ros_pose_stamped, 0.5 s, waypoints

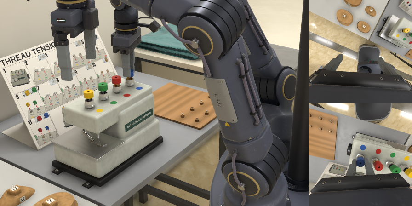R 475 -205 238, 1 0 -100, 2 100 0, 24. L 424 223 430, 0 0 -100, 0 -100 0, 110. Base. Camera -12 1118 808, 27 -86 -43, -96 -28 -3
right_pose: {position: {x: 0.4749, y: -0.2050, z: 0.2381}, orientation: {x: 0.009, y: 1.000, z: -0.001, w: 0.004}}
right_gripper: {position: 0.0242}
left_pose: {position: {x: 0.4242, y: 0.2225, z: 0.4298}, orientation: {x: 1.000, y: 0.000, z: -0.001, w: 0.000}}
left_gripper: {position: 0.1100}
base: {forward: 0.0000, left: 0.0000, turn_left: 0.000}

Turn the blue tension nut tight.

right_pose: {position: {x: 0.4745, y: -0.2044, z: 0.2385}, orientation: {x: 0.003, y: 1.000, z: -0.002, w: 0.004}}
right_gripper: {position: 0.0372}
left_pose: {position: {x: 0.4242, y: 0.2226, z: 0.4298}, orientation: {x: 1.000, y: 0.000, z: 0.000, w: 0.000}}
